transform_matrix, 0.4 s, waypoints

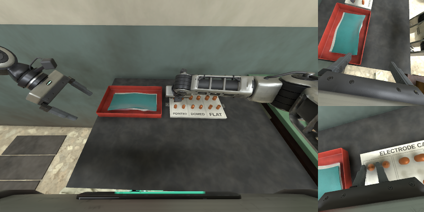R 515 -88 31, 51 -1 -86, -2 -100 0, 29. L 369 295 145, -3 -57 -82, -100 6 0, 109. Base. Head 0 52. Camera 115 0 460, 61 0 -79, 0 -100 0
right matrix: 0.858 -0.023 0.514 0.515 -0.020 -1.000 -0.011 -0.088 0.514 -0.001 -0.858 0.031; gripper: 0.029
left matrix: -0.052 -0.998 -0.032 0.369 -0.819 0.061 -0.570 0.295 0.571 -0.003 -0.821 0.145; gripper: 0.109
base: 0.000 0.000 0.000
head: -0.001 0.909

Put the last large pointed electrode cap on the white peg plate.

right matrix: 0.858 -0.023 0.514 0.515 -0.021 -1.000 -0.011 -0.088 0.514 -0.001 -0.858 0.053; gripper: 0.034
head: -0.002 0.907
